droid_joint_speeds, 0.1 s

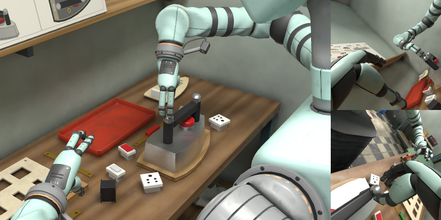R joints 86 68 -61 104 -80 89 92, 457 -144 153, 0 0 -100, -39 92 1, 29, tips 13 19 104, 20 60 105, 5 60 106. L joints 29 79 -31 126 12 23 49, 447 138 166, 34 -78 -53, -22 48 -85, 81, tips 13 10 103, 18 -89 104, 3 -90 105. Torso joints 173. Base. Camera -43 596 650, 50 -72 -49, -82 -58 3

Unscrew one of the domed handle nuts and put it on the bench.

[-0.09, -0.03, -0.03, 0.01, -0.04, -0.09, 0.00, 0.64, 0.000, 0.000, 0.000, 0.000, 0.000, 0.000, 0.000, 0.000, 0.000, 0.00, 0.00, 0.00, 0.00, 0.00, 0.00, 0.00, 0.00, 0.000, 0.000, 0.000, 0.000, 0.000, 0.000, 0.000, 0.000, 0.000, 0.000, 0.000, 0.000, 0.00]
